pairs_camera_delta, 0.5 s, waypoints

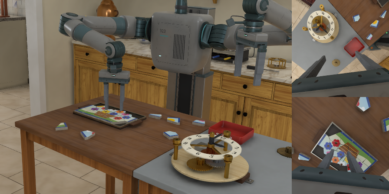R -141 46 1716, -4 95 30, -99 -7 11, 55. L 364 -71 1391, -4 96 29, -27 -29 92, 125. Base. Camera 607, 4 -96 -29

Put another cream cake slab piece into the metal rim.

R: position x=-69 y=+40 z=-138 rotation rx=-0.7 ry=+11.8 rz=+3.8 grip=+7 | L: position x=+0 y=+0 z=+0 rotation rx=-0.1 ry=+0.4 rz=-0.1 | base forward=-1 left=-1 turn_left=+0.0
